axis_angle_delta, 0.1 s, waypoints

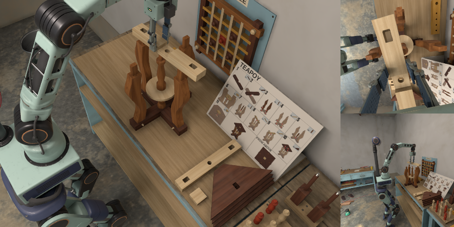R 522 18 451, -6 0 -100, 99 13 -6, 47. Base. Camera -1 -705 1247, 37 46 -81, 79 -61 1

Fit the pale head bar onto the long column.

position: 1.6 4.6 -1.4; rotation: 0.18 -0.76 -0.63 1.1; gripper: 3.8
base: 0.0 0.0 0.0
